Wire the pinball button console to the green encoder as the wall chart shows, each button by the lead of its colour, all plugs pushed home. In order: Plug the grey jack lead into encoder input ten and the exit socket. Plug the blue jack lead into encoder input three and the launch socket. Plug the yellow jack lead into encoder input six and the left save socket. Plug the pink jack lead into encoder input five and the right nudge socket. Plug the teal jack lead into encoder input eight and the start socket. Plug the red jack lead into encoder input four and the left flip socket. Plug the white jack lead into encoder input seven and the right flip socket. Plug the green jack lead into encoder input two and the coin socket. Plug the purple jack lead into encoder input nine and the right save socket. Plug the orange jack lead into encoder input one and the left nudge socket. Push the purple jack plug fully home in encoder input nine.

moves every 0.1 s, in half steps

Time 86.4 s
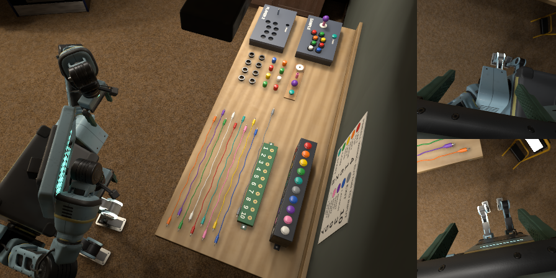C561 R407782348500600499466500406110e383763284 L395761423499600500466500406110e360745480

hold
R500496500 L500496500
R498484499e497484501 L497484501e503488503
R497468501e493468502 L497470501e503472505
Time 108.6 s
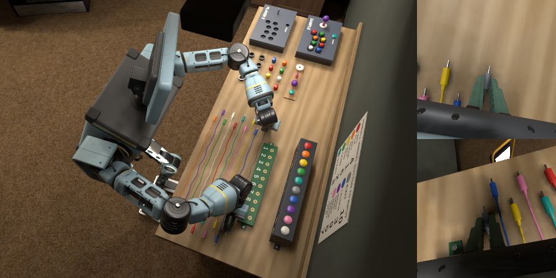C561 R517848336478579442407500536011e470774328 L568849462514593534592500461011e529778510

R514448523513510485500 L497452476496516499500
R516432528515514478500 L492430464496522499500
R513440527518516476500 L488428457496526499500
R515452519518518474500 L492440445494530498500
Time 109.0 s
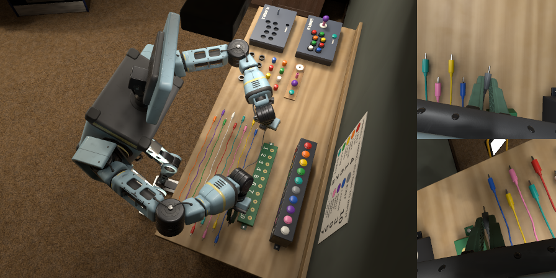C561 R520835342487588455412511546011e466767324 L567834454522594528584497446011e529771510

R517468512519518472500 L494460439494532498500
R518476510521518473500 L494476433496532499500
R516480509521518473500 L494484431495532496500
R517482507519518472500e472490475 L495490429495532496500
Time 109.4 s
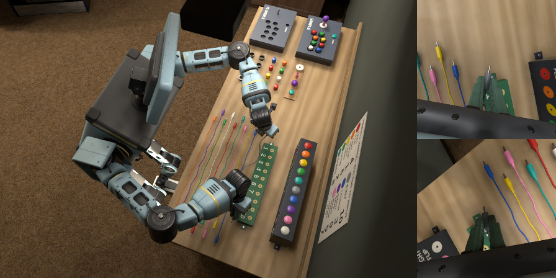C561 R524830344499595468421519559011e461765318 L566829441528594519570493429011e530769504

R517484505518518474500 L495492429494532498500
R517484505520518475500 L495492429494534498500e501490463
R518486503521518473500 L494492431494532498500
R518486503519518472500 L494492431494532498500
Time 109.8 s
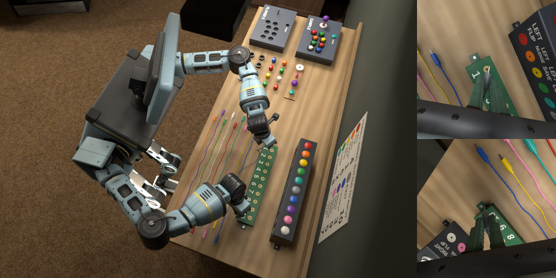C561 R528826345517597483437524574011e454765313 L564827423533594506548489413011e530767496

R518488503519518472500 L495492429494532498500
R518488503519518472500 L494492431495532496500
R516488501518518474500 L492492431495532496500
R518486502519518472500 L493492429494534498500
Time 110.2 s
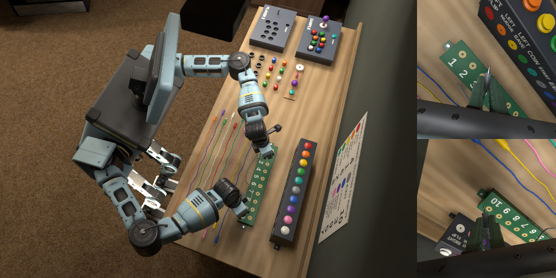C561 R532823346535593493453524585011e448767308 L563825408535593494524484404011e530768488

R518488502521518473500 L493492429494534498500
R516490501521518473500 L493492429494532498500
R516490501519518472500 L492492431494532498500
R516492501519518472500 L492494431494532498500
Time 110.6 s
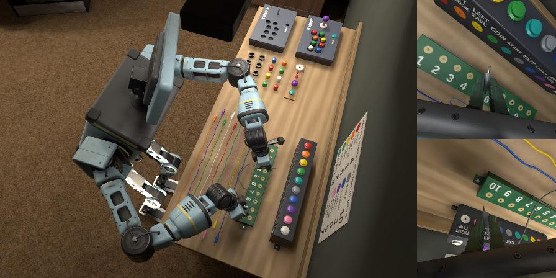C561 R535821346551586500468519593011e442771304 L561824394534592482502480402011e529769479

R516494501519518472500 L494498433494532498500
R516500501518518474500 L499510437492532498500
R515504498518518474500 L505524445493532496500
R513522498518516474500 L514540462495526496500
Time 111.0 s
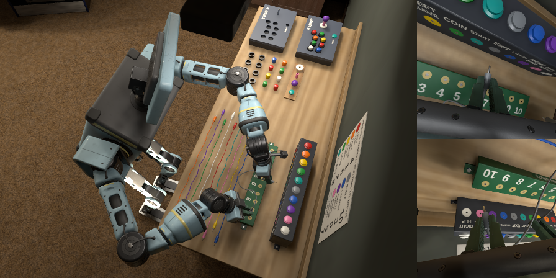C561 R539821346568573504484510598010e437777301 L561826380530591470478476405011e527773472

R511540497516516476500 L520552477496520499500
R506546500512512481500e487538496 L517550486498516499500
R502540501510508487500 L513538492498512499500
R500524500 L509520499
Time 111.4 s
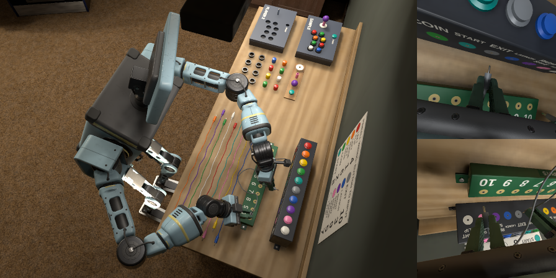C561 R540830346578562505494500600011e434785300 L565836376526590464466474410011e527780469

L502508501
hold
hold
R499506502 L505500497
R501514503 L512500495
